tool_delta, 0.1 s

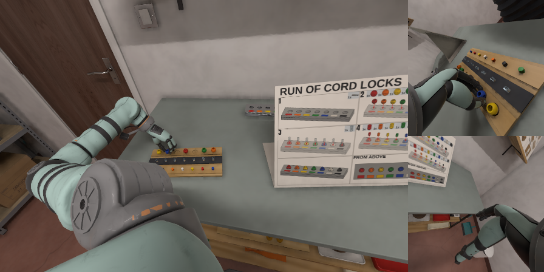R 407 237 -82, 0 100 0, 88 0 47, 81, tips 13 -10 103, 18 89 104, 3 90 105. L -208 490 463, 0 100 0, -97 0 25, 13, tips 12 -26 105, 21 -52 106, 5 -51 105. Base. Head 62 39. Camera 515, -9 68 73, 99 13 0

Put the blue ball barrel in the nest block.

R500500500t500500500i500500500 L500500500500500500487t501497499i500503499m500500500 E500500
